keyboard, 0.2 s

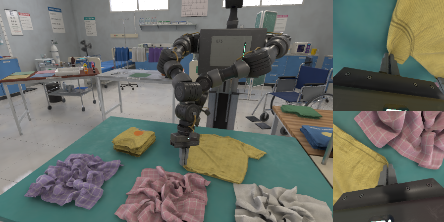R 67 474 625, -6 97 -22, -90 -15 -41, 2. L 101 472 858, -27 96 -3, 15 1 -99, 3. Base. Camera 1277, 0 37 93, 100 0 0

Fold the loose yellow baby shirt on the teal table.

R> d2 r7 s1 e2 x2 L> d6 r14 s3 i1 q4 x3
